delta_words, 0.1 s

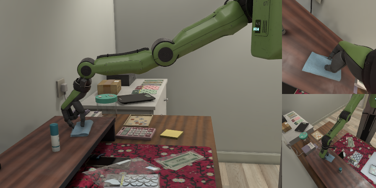R -251 384 1144, 26 97 0, -95 26 15, 9, tips 15 30 124, 15 64 125, 7 43 74, -10 41 66. Camera 1258, -1 23 97, 100 3 0

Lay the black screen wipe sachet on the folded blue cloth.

R left 7 up 6 away 1 tipleft 2 close 1t500500500i500500500m500500500r500500500
